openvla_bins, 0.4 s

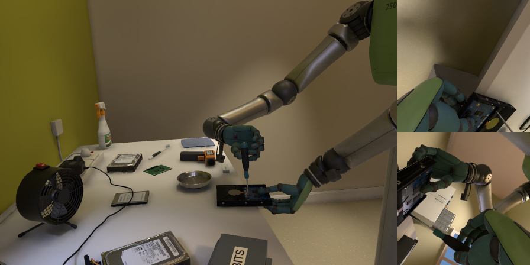R 125 62 719, -15 33 -93, 99 -2 -17, 13, tips 14 30 126, 21 58 124, 4 58 124, -12 66 122, -27 70 109. L 182 184 770, -95 3 30, -5 -100 -6, 10, tips 16 -30 126, 22 -56 124, 5 -54 122, -12 -53 120, -28 -62 109. Camera 373, -4 -97 -24

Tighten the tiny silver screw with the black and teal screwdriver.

130 128 129 129 149 133 0 128 128 128 128 128 128 128 128 128 128 128 128 128 128 128 128 128 128 128 128 128 0 128 128 128 128 128 128 128 128 128 128 128 128 128 128 128
